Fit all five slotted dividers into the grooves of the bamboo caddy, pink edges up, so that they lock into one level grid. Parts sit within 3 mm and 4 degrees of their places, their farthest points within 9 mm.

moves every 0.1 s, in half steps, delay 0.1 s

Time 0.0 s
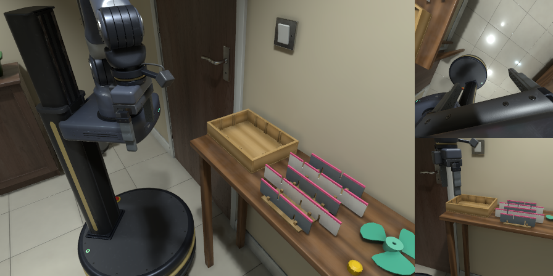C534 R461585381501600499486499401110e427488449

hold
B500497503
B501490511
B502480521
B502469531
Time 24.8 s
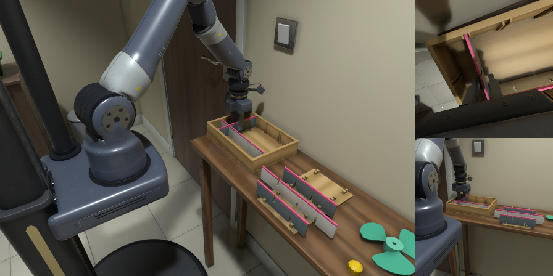C534 R525640473500600501551501414024e487514438

R499486498
R501472497
R500452496
R500438489500496500500
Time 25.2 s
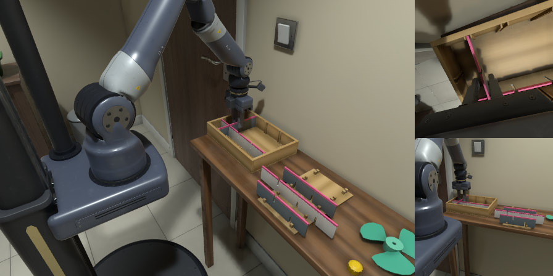C534 R525634473500600501551501414024e484510436

R505446472500488500500
R510462449500478500500
R514482424500466500500
R516494405500456500500
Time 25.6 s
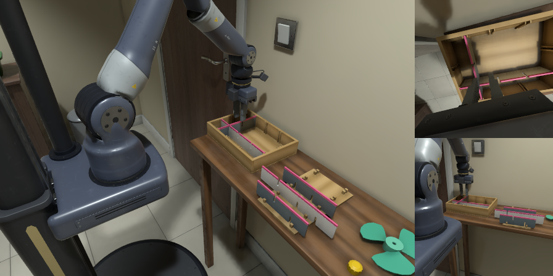C534 R527625463501600501564501423024e482504427

R519498397498452501500
R519500397500454500500
R519500395500452500500
R518498393499450498500
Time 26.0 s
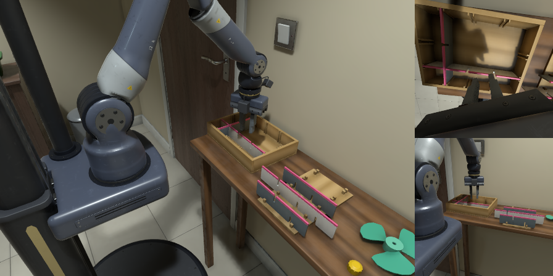C534 R531625440500600502587501451024e484501416

R519498397499452498500
R519500397498452501500
R519500397498452501500
R519500397499452498500
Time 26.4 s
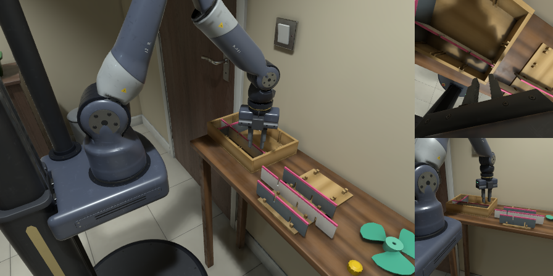C534 R536625417500600501599500486024e486499405

R520500394499450498500
R520498394500450500500
R519498397500452500500
R519502397499452498500
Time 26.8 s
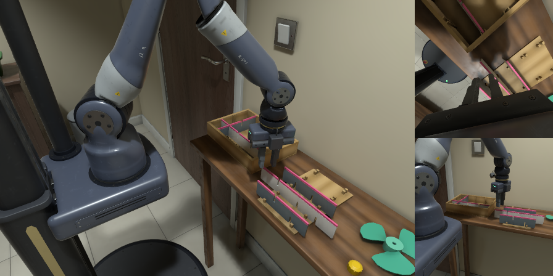C534 R540625394500600502597499523024e488500393

R518504404499454498500
R517504416498460501500
R512504440498470501500
R505504463496482502500
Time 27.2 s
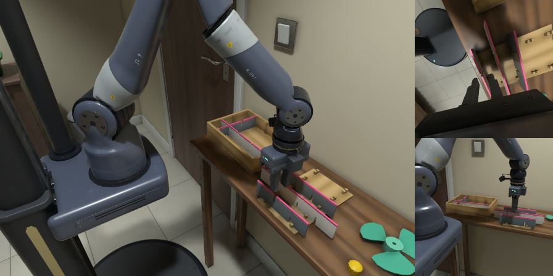C534 R544626375500600501586500550024e491503384

R502500484
R500500496500498500500
hold
hold
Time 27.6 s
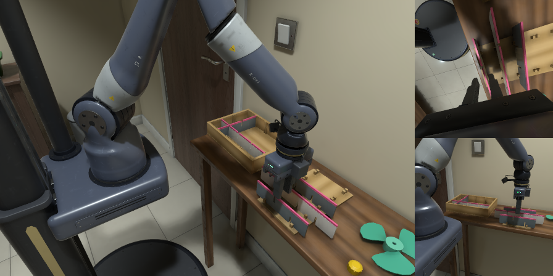C534 R544626373499600500585500553024e491503383

hold
hold
R499498503
R498498505
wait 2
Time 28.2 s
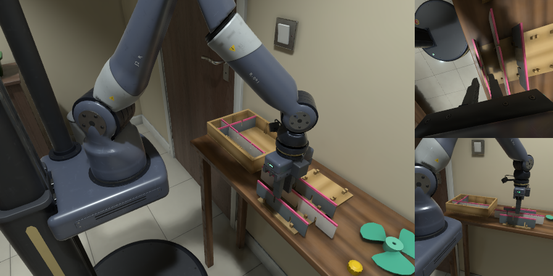C534 R544626374499600500585500553024e491503383

hold
R501518497
R501536497499500498500
R501546497
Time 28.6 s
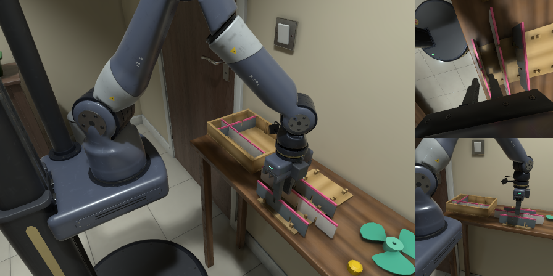C534 R545630373500600500585500553024e494505383

R500546500
R500538500
R500526500
hold
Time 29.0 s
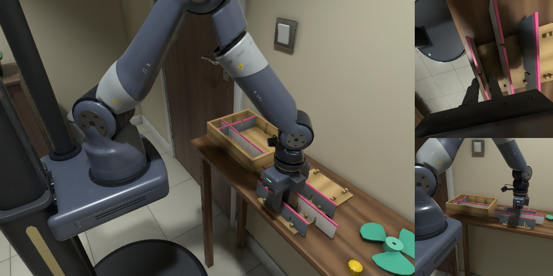C534 R545639373500600500585500553024e499510382

R500502500
hold
hold
R498500501499500498476
hold
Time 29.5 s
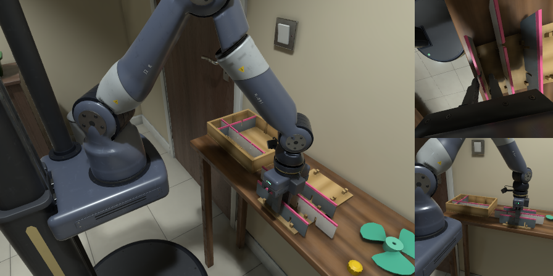C534 R545639373501600500585500553022e499510382

hold
hold
hold
hold
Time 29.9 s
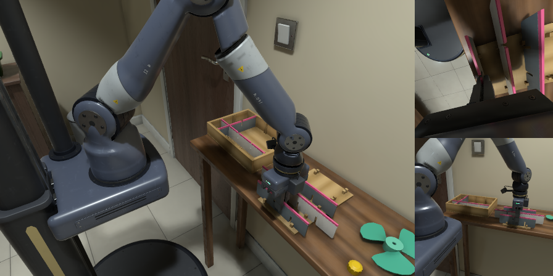C534 R545639373501600500585500553003e499510382

hold
hold
hold
R499498498
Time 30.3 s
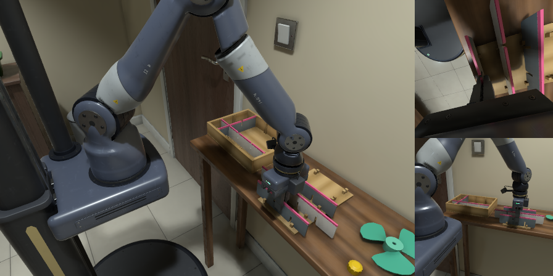C534 R545639373501600500585500553003e499510382

hold
hold
hold
R497486499
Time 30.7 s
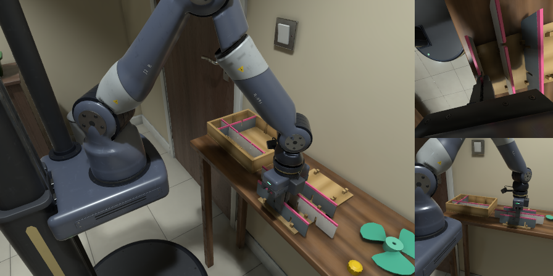C534 R545639373501600500585500553003e499510382

R497470499
R500448500
R499430503
R496428515500508500500
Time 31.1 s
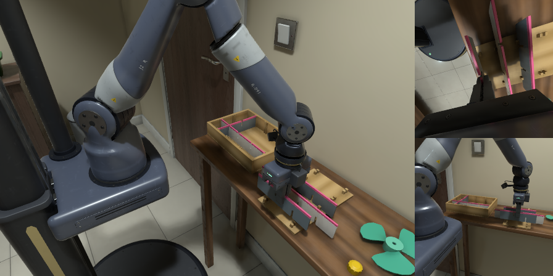C534 R545629373501600500585499553003e492504383

R493440534501518502500
R492462561501532502500
R488482585500544500500
R485496599499552498500
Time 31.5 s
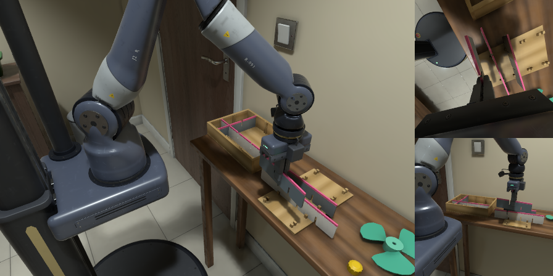C534 R543620386500600500595500532003e486499390

R485498603502556499500
R484500606502558499500
R482500607500558500500
R484500606500558500500
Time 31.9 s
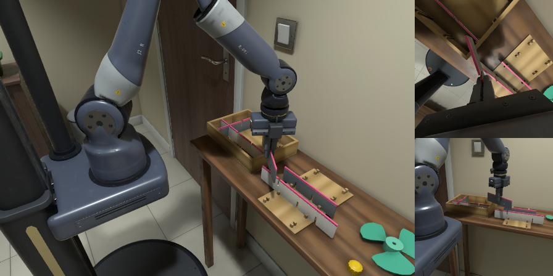C534 R540620410501600499599499490003e484498401

R486498605502556499500
R484498606502556499500
R483500604502558499500
R486502605502558499500
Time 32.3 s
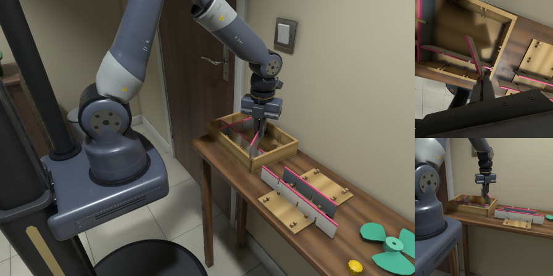C534 R536620433501600499586499449003e483499412

R485504603502556499500
R485510599502554499500
R488516585502548499500
R491514563503536501500
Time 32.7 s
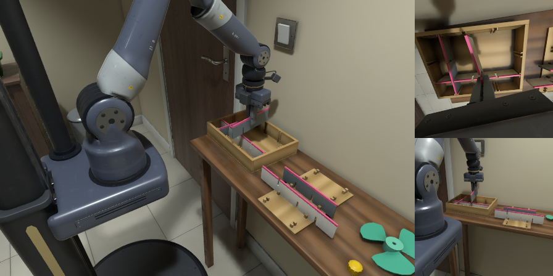C534 R533622455501600500559499419003e483503423

R495508537503520501500
R497504517503510501500
hold
R499498498502500499500
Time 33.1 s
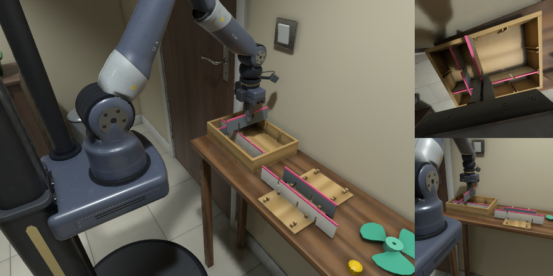C534 R532624461500600501551501414003e484504426

hold
hold
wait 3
R500498496
hold
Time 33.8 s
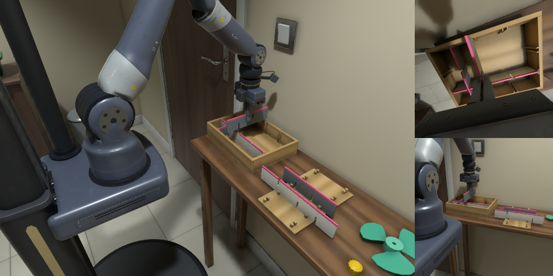C534 R533623460501600501551501414003e484504426

hold
hold
R500508500
R500516500
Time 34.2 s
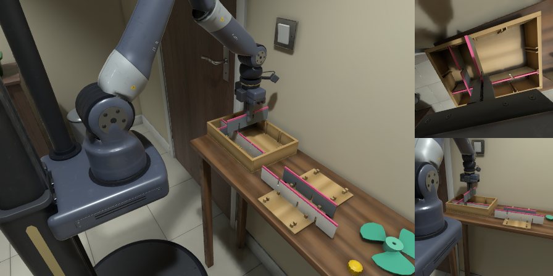C534 R533624460501600501551501414003e484505426

R500516500
R497514499
R497514499
R499514498
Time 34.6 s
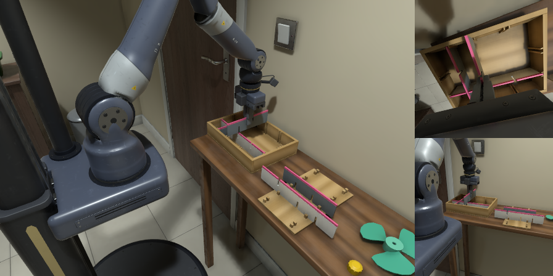C534 R533628461501600501551501414003e486506427

R499520498
R499526498
R499530498
R499532498
